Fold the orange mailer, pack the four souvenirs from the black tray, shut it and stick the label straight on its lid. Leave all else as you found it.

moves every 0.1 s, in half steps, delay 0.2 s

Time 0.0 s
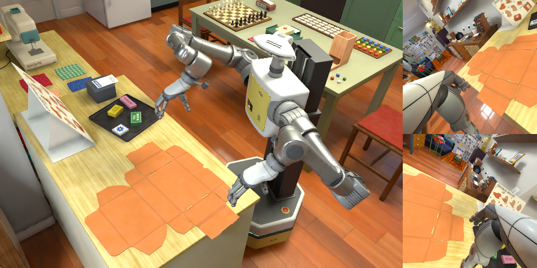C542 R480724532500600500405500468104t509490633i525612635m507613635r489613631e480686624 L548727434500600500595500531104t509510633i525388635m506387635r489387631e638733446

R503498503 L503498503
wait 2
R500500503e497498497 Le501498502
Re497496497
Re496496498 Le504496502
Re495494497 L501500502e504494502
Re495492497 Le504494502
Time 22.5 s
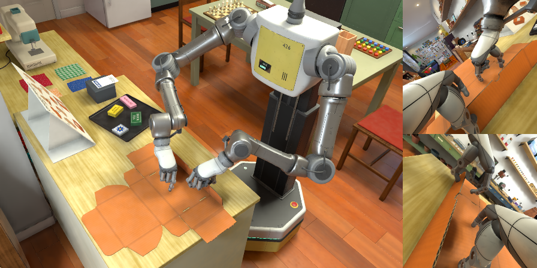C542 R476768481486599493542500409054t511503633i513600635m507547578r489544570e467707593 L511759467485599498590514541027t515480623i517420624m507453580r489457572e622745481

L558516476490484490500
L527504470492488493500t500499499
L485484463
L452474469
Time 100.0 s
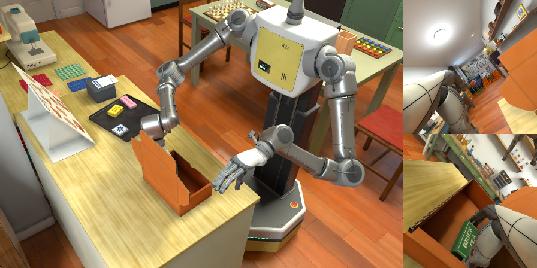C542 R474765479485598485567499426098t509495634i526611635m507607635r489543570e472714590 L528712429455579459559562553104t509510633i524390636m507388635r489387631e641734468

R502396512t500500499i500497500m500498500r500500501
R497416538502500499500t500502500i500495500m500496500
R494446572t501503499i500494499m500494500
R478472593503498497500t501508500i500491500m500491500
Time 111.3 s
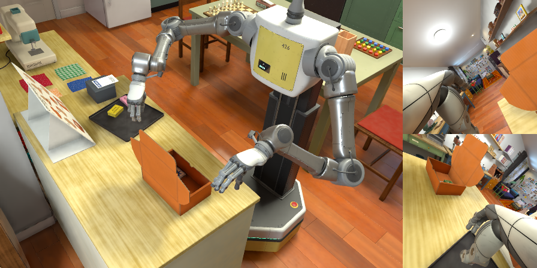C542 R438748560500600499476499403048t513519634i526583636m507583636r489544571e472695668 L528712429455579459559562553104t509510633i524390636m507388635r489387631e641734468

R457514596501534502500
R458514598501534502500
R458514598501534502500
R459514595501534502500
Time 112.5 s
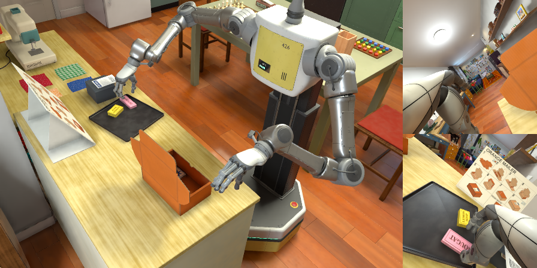C542 R416756608500600500426500433048t513519634i526583636m507583636r489544571e490688693 L528712429455579458559562553104t509510633i524390636m507388635r489387631e641734468

R500530497
R500536497
R502530499
R503526500
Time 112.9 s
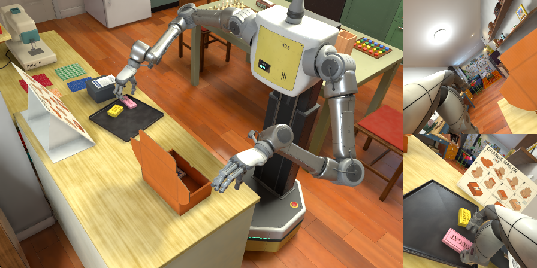C542 R416759607500600500426500433048t513519634i526583636m507583636r489544571e490691692 L528712429455579458559562553104t509510633i524390636m507388635r489387631e641734468

R504522499t500501500i500499500m500499500
R504516499t501504500i500496500m500496500
R503506500t501508500i500493500m500492500
R503500500t502510500i500490500m500490500
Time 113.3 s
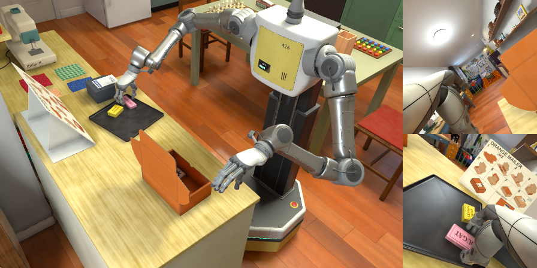C542 R416766607500600500426500433048t513519634i526583636m507583636r489544571e491696690 L528712429455579458559562553104t509510633i524390636m507388635r489387631e641734468

R503500500t501505500i500495500m500494500
Rt500501500i500499500m500499500
Rt501508498i499497499m500496498r500500499
Rt501514496i499493498m500493497r500500497
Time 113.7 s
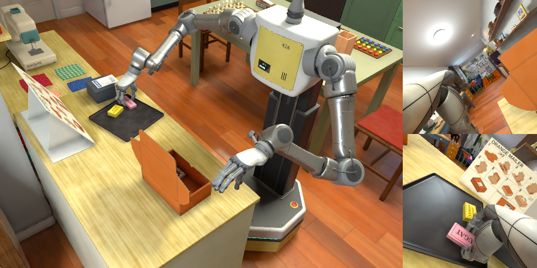C542 R416767607500600500426499433034t514525635i526576636m507575636r489544571e491697690 L528712429455579458559562553104t509510633i524390636m507388635r489387631e641734468

Rt501518495i499491498m500491497
Rt501517496r500500497
Rt501517496m499491497r500500497
Rt501517496r500500497
R503496497t501517496r500500497
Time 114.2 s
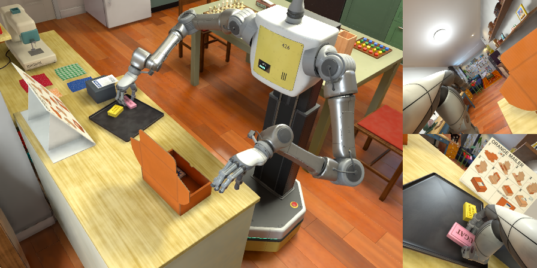C542 R416767607500600500426499433032t515527634i525575635m507575635r489544568e491697690 L528712429455579458559562553104t509510633i524390636m507388635r489387631e641734468

Rt501517496r500501497
R504496499t501517496r500501497
Rt501517496r500501497
Rt501517496
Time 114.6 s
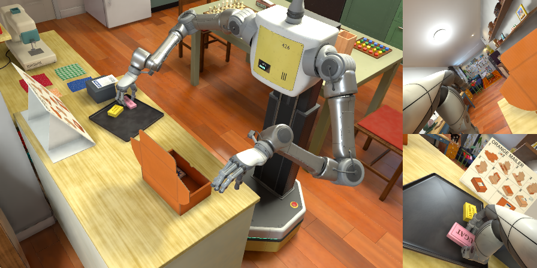C542 R416767607500600500426500433032t515527634i525575635m507575635r489544564e491697690 L528712429455579458559562553104t509510633i524390636m507388635r489387631e641734468

R502490499t501517496r500501498
R503460497500498500500t501517496
R505430493500492500500t501517496r500501499
R513414474500482500500t501517496
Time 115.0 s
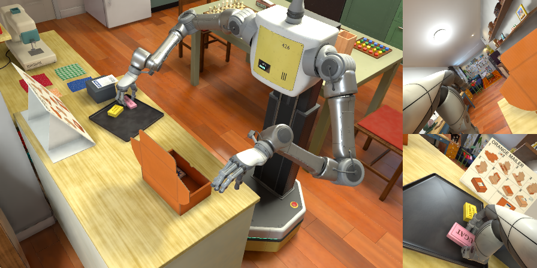C542 R416766607500600500426500433032t515527634i525575635m507575635r489546561e490695691 L528712429455579458559562553104t509510633i524390636m507388635r489387631e641734468

R524414450500474500500t501517496
R534438424502470499500t501517496
R540466406502470499500t501517496
R541482398500470500500t500517496
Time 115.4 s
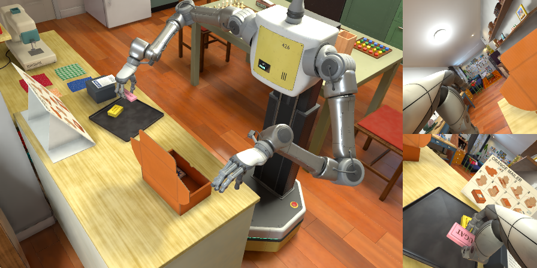C542 R419751601499600499435499424032t515527634i525575635m507575635r489546560e486683691 L528711429455579458559562553104t509510633i524390636m507388635r489387631e641734468

R542488396500468500500t500517496
R543490398499468498500t500517496
R545490397497470500500t500517496
R545490397498470501500t500517496
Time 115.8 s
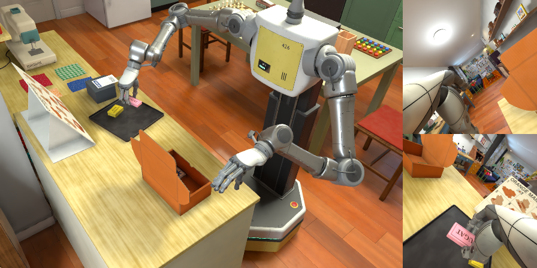C542 R427746580500600501454501411032t515527634i525575635m507575635r489546560e478686681 L528712429455579458559561553104t509510633i524390636m507388635r489387631e641734468

R545488397500470500500t500517496
R545488397499470498500t500517496
R545490397497470500500t500517496
R545490399498470501500t500517496
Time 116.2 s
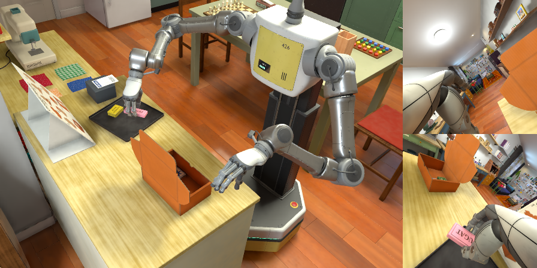C542 R436744557500600501475501403032t515527634i525575635m507575635r489546560e470694665 L528712429455579458559561553104t509510633i524390636m507388635r489387631e641734468

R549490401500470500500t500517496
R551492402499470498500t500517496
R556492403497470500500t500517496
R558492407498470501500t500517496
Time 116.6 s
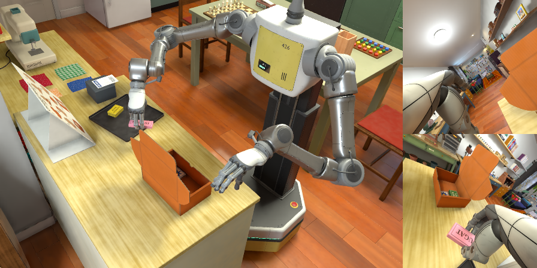C542 R446743535500600501498501400032t515527634i525575635m507575635r489546560e463699645 L528712429455579458559561553104t509510633i524390636m507388635r489387631e641734468

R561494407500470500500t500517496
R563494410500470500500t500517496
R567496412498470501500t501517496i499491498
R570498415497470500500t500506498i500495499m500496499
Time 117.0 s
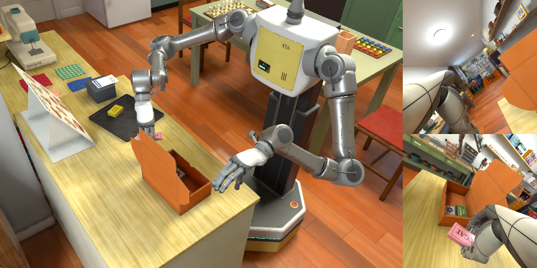C542 R458742514500600501521501402031t515527634i525574635m506574635r489546560e461702624 L528712429455579458559562553104t509510633i524390636m507388635r489387631e641734468

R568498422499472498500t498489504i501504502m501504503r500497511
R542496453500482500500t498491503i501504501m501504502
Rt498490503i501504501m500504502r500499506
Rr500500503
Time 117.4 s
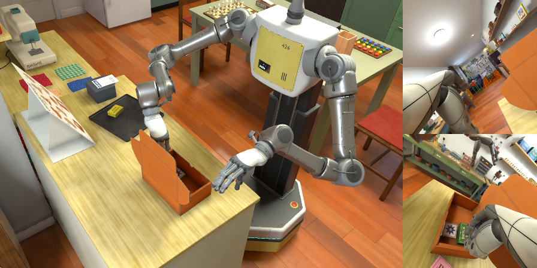C542 R472742495500600500542500409008t517541631i525566634m506566633r489545563e462703603 L528712429455579458559561553104t509510633i524390636m507388635r489387631e641734468

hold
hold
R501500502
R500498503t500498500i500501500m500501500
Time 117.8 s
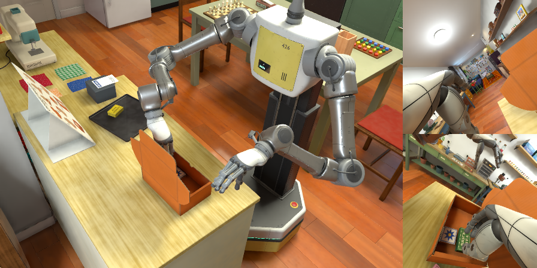C542 R474742493500600500545500411022t515532634i526570635m506570635r489543571e463702601 L528712429455579458559562553104t509510633i524390636m507388635r489387631e641734468

R478498520497508497500t499495500i500505500m500505500
R447498543495516494500t499492500i500508500m500508500
R429504558494522489500t498490500i500510500m500510500
R423510560493524488500
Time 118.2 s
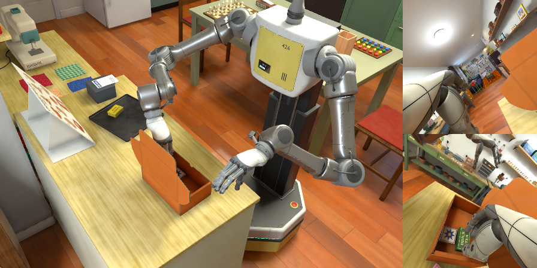C542 R472742494501600500543499410026t515530634i526571635m507572635r489543572e462703603 L528712428455579459559561553104t509510633i524390636m507388635r489387631e641734468

R435532547495520491500
R456558528496514495500
R476570509497508497500
R493564498
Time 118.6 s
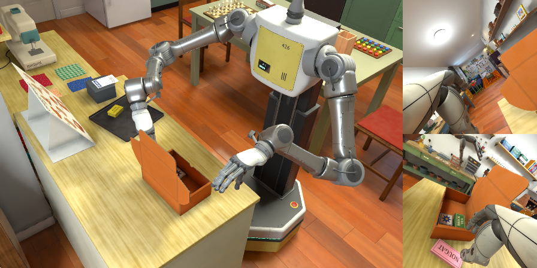C542 R457745506508600495528493404045t514520634i526581635m507581635r489543572e462705617 L528711429455579458559562553104t509510633i524390636m507388635r489387631e641734468

R500538497
R503512500
hold
hold
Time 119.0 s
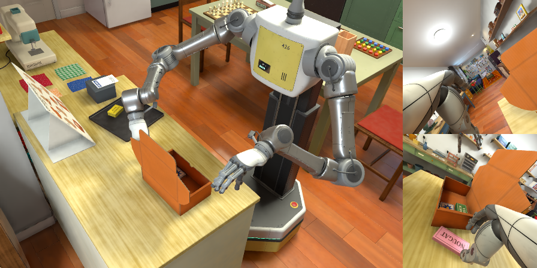C542 R454758506510599493524491403045t514520634i526581635m507581635r489543572e465710618 L528712429455579459559561553104t509510633i524390636m507388635r489387631e641734468

hold
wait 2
R500498503
hold
hold
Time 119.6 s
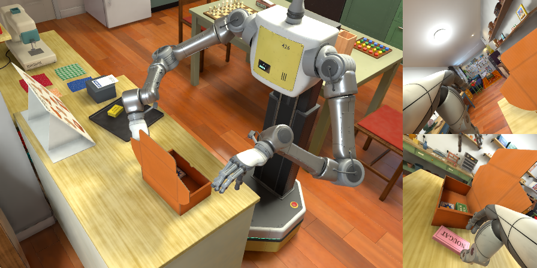C542 R454758506509599493524491403045t514520634i526581635m507581635r489543572e465711618 L528712429455579458559561553104t509510633i524390636m507388635r489387631e641734468

hold
R502522499503502503500t500498500i500502500m500502500
R502542499502504506500
R501544502
